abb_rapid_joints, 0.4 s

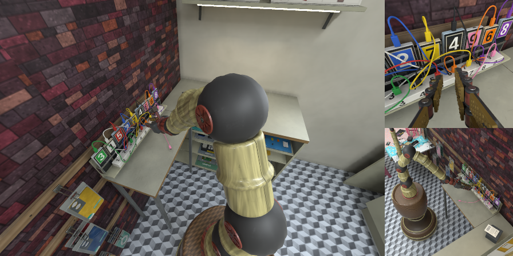R joints 5 1 22 117 -36 -22 -158, 689 -1 176, 84 14 -53, 20 -98 5, 22. Torso joints 113. Base. Camera 42 146 766, 58 -39 -71, -56 -83 0
MoveAbsJ [5.5,1.1,22.1,117.5,-36.0,-22.0,-157.6], vmax, fine, tool0;
g_MoveTo 22.4;
Set_torso [112.8];
Set_base [0.0,0.0,0.0];

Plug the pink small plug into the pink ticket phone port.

MoveAbsJ [0.2,7.4,8.7,117.6,-20.9,14.2,-161.0], vmax, fine, tool0;
Set_base [-0.1,0.0,0.0];
